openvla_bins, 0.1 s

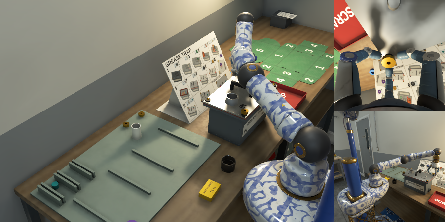R 330 -174 1736, 1 81 59, -100 -2 5, 38, tips 0 -27 133, 23 14 133, -24 13 133. Base. Camera 1057, -1 -81 -59

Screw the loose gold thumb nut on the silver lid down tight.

128 128 129 128 128 128 54 128 133 129 124 126 128 132 126 128 128 128 128
